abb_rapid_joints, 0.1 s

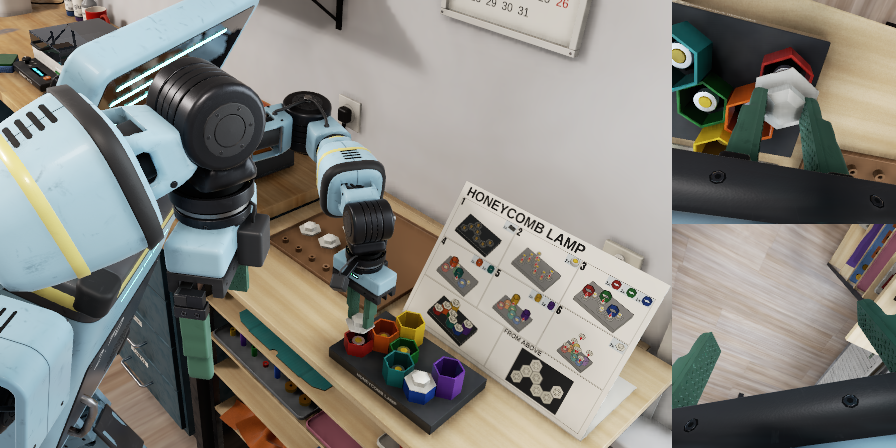R joints 11 139 53 98 -36 105 -134, 350 -254 500, 0 0 -100, 0 100 0, 110. L joints 117 50 -100 115 88 -82 118, 449 224 104, 0 0 -100, -79 61 0, 27. Torso joints 433. Base. Camera 509 -712 927, -10 83 -55, 99 15 4
T_ROB_R: MoveAbsJ [10.5,139.3,53.1,98.1,-35.7,105.1,-134.1], vmax, fine, tool0;
T_ROB_R: g_MoveTo 110.0;
T_ROB_L: MoveAbsJ [116.6,49.8,-99.7,115.0,88.3,-82.4,117.6], vmax, fine, tool0;
T_ROB_L: g_MoveTo 27.0;
Set_torso [432.6];
Set_base [0.0,0.0,0.0];

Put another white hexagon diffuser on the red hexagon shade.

T_ROB_L: MoveAbsJ [115.2,49.7,-100.3,114.8,86.8,-81.3,117.7], vmax, fine, tool0;
T_ROB_L: g_MoveTo 21.0;
